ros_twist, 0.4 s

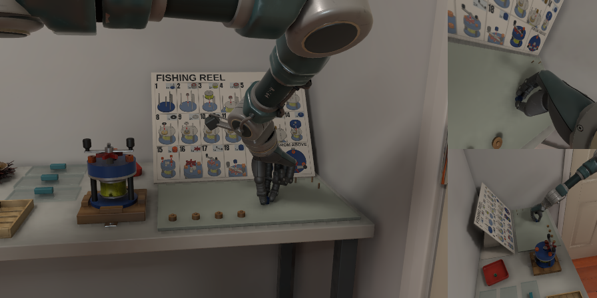R 480 -537 25, 0 1 -100, 76 -65 -1, 9, tips 15 34 125, 24 58 126, 7 58 126, -10 40 61, -21 40 55. Base. Camera -369 -321 361, 96 -14 -26, -14 -99 1

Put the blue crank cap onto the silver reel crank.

twist: {linear: {x: -0.002, y: 0.077, z: 0.122}, angular: {x: 0.00, y: 0.00, z: 0.14}}
gripper: {position: 0.000}
thumb: {thumb_x: 0.000, thumb_y: 0.000, thumb_z: 0.000}
index: {index_x: 0.000, index_y: 0.000, index_z: 0.000}
middle: {middle_x: 0.000, middle_y: 0.000, middle_z: 0.000}
ring: {ring_x: 0.000, ring_y: 0.002, ring_z: -0.002}
little: {little_x: 0.000, little_y: 0.000, little_z: 0.000}
cmd_vel: {linear: {x: 0.000, y: 0.000}, angular: {z: 0.000}}
